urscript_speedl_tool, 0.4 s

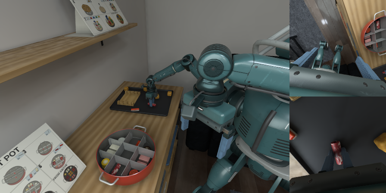R 15 706 1045, 0 100 0, 44 0 90, 22. L 132 323 306, 0 100 0, -54 0 84, 110. Base. Camera 725, -3 52 85, 100 6 0

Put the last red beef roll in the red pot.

speedl(in_tool([0.000, 0.000, -0.033, 0.00, 0.00, 0.00]), a=5) # right
rq_move(211) # right
speedl(in_tool([0.000, 0.000, 0.000, 0.00, 0.00, 0.00]), a=5) # left
rq_move(0) # left
set_base([0.000, 0.000, 0.000])
